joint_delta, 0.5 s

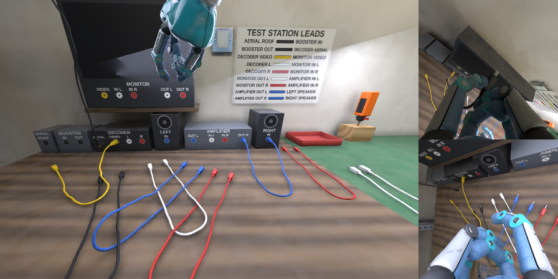R joints 104 34 -76 103 -107 60 56, 478 71 1083, 47 45 -76, -55 -52 -66, 0, tips 0 16 97, 15 0 123, 0 -16 72, -15 0 123. L joints 119 58 -52 55 -106 100 22, 579 332 1427, 71 2 -70, 70 0 71, 0, tips 0 -16 97, 10 0 123, 0 16 72, -10 0 123. Torso joints 426. Base. Head 0 20. Camera 170 0 1059, 94 0 -35, 0 -100 0

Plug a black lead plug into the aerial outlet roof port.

Rt500507488i500500500m500499507r500500500 Lt500493488i482500489m500501507r518500489 B500500500
